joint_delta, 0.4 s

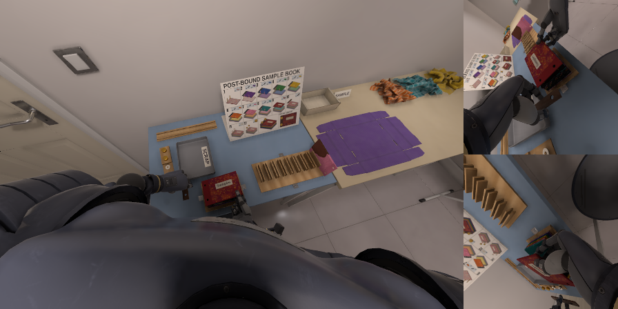R joints 5 28 -94 113 132 69 67, 258 23 93, 83 56 -2, 8 -16 -98, 0, tips 15 40 124, 24 53 125, 1 52 124, -10 40 61, -21 37 54. L joints -53 51 1 133 47 -36 -41, 230 248 97, 15 8 -99, -48 88 0, 10, tips 15 -30 124, 15 -66 126, 6 -44 67, -10 -42 60, -21 -40 54. Torso joints 844. Base. Head 13 63. Camera 111 15 735, 44 11 -89, 23 -97 0

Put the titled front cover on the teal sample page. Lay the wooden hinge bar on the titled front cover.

R495502496471454474546501t504532484i496485493m504487492r500500500l500500500 L500500500500500500500490t500495499i500504499m500500500r500500500l501500500 B500500500
